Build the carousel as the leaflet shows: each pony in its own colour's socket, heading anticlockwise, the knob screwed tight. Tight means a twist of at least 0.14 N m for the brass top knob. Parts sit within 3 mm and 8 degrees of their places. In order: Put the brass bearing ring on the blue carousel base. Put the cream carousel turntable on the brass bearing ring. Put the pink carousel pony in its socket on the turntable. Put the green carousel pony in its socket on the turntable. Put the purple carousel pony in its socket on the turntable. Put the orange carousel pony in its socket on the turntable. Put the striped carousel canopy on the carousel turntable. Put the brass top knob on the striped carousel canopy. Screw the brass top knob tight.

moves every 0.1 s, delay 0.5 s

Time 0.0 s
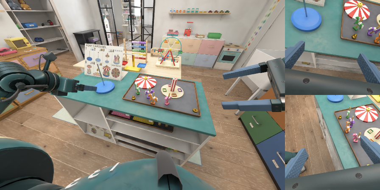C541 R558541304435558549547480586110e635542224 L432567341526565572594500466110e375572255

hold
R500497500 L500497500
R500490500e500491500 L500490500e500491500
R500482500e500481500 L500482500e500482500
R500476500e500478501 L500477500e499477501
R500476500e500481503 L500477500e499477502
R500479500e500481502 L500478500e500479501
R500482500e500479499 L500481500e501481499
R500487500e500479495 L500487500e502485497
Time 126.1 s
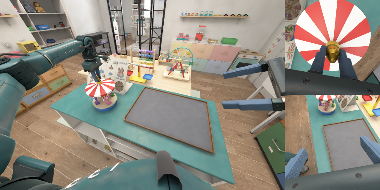C541 R558541304435558548547480586110e635543224 L427585381499600500471499404027e405535310

L500500500501549500510
L500500500501531500509
hold
hold
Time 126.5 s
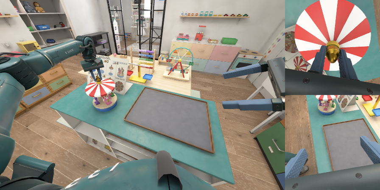C541 R558541304435558549547480586110e635543224 L427586382499600500412499452027e405535310

L500500500500496500500
L500500500500478500500
L500500500500459499500
L500500500500450499500
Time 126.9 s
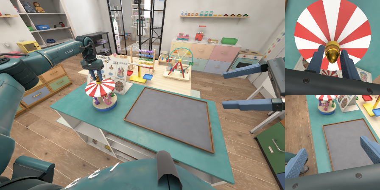C541 R558541304435558549547480586110e635543224 L427586382500600500401500515036e405535310

L500500500499448500500
L500500500499448500500
L500500500500448499500
L499500500500448499500e499496499
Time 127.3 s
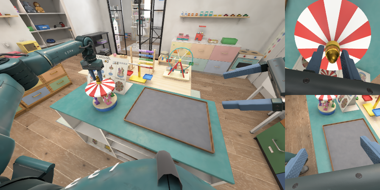C541 R558541304435558549547480586110e635543224 L427586382499600501400499503036e405535310

L499500500499448500500
L501499500499448500500
L501500500500448500500
L500500500500448500500
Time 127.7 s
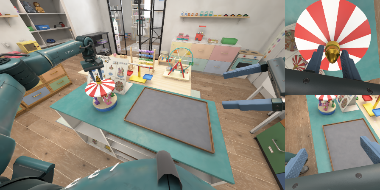C541 R558541304435558549547480586110e635543224 L427586382499600500426499433036e405535310

L500500500500448499500
L500500500500448499500
L500501499499448500500
L500501499499448500500
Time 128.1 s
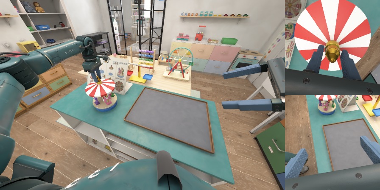C541 R558541304435558549547480586110e635543224 L427586382499600500494499400036e405534310

L500500500500448499500
L500499500500448499500
L500500500499448500500
L500500500499448500500
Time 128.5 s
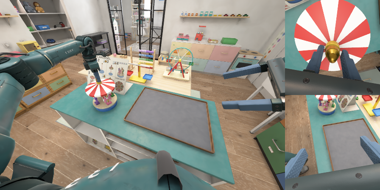C541 R558541304435558549547480586110e635543224 L427586382500600500566500425036e405535310

L500500500500448500500
L500500500500448500500e499496499
L500500500499448499500
L500500501499448499500
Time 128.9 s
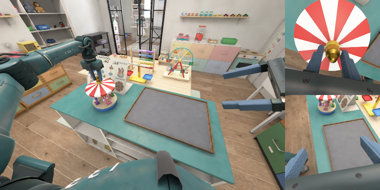C541 R558541304435558549547480586110e635543224 L427586381501600500600499493036e405535310

L500500501500448500500
L501500500500448500500
L500500500499448499500
L500500500499448499500
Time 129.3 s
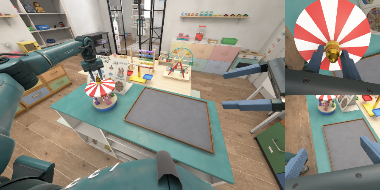C541 R558541304435558549547480586110e635543224 L427586381500600500576500565036e405534310

L500500500499448500500
L500500500500448500500
L500500500500451500500
L500500500500470500500
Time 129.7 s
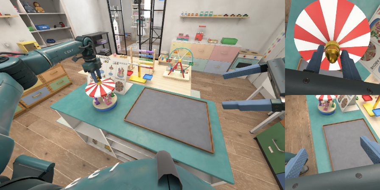C541 R558541304435558549547480586110e635543224 L427586382500600500508499600036e405534310

L500500500500489500500
hold
hold
L500500500500500500479
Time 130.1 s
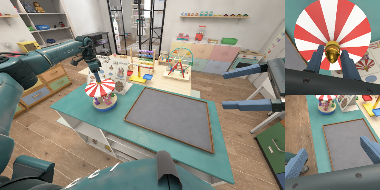C541 R558541304435558549547480586110e635543224 L427586382500600501436500577036e404534310

hold
hold
hold
L500500500500504500500
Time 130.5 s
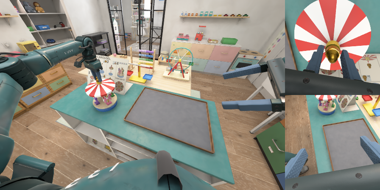C541 R558541304435558549547480586110e635543224 L427586382500600501417499556036e404534309

L500500500500524500500
L500500500500544500500
L500500500500553500500
L500500500500555500500e501496499
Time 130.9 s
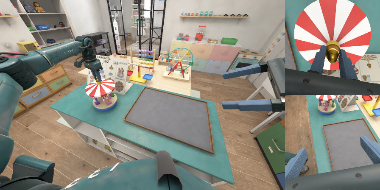C541 R558541304435558549547480586110e635543224 L427586382500600501417499556027e404534309

L500500500501556501500
L500500500501556501500
L500500500501556500500
L500500500501556500500
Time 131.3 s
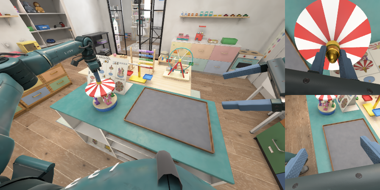C541 R558541304435558549547480586110e635543224 L427586382501600501449500586026e404534310

L500500500502555500500
L500500500502555500500
L500500500502556500500
L500500500501556500500
